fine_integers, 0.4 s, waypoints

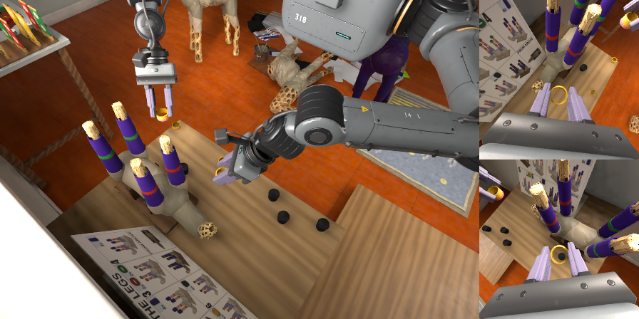R 527 -214 310, 42 40 -82, 69 -73 0, 34. L 563 29 295, 25 -51 -82, -89 -45 1, 34. Base. Camera 810 251 838, -46 -32 -83, -62 79 3
52710,-21443,30973,-26006,-10338,-8253,3413,56305,2923,29516,23238,-14249,7233,3431,0,0,0

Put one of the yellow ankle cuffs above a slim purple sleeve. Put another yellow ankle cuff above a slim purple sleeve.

58245,-27553,37338,-25797,-10655,-8193,3132,59098,-8822,37041,23078,-14496,7192,3146,2,-11,0
